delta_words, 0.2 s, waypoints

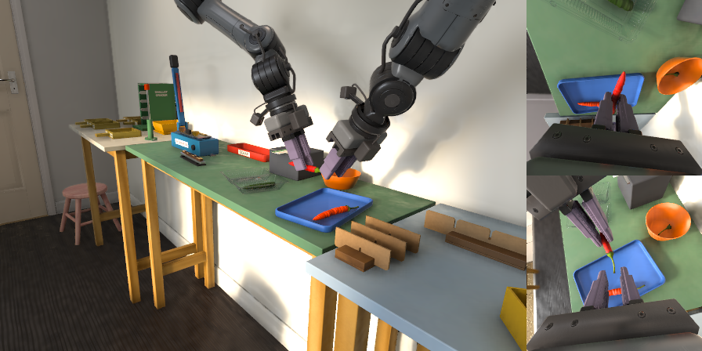R 147 182 679, -31 80 51, 86 0 52, 24. L 93 185 746, 37 92 -13, 75 -22 62, 13. Base. Camera 276, 0 28 96, 100 -1 0

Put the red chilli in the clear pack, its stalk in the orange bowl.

R left 1 down 3 away 3 tipaway 0 L right 0 tipaway 0 close 2 B500500500
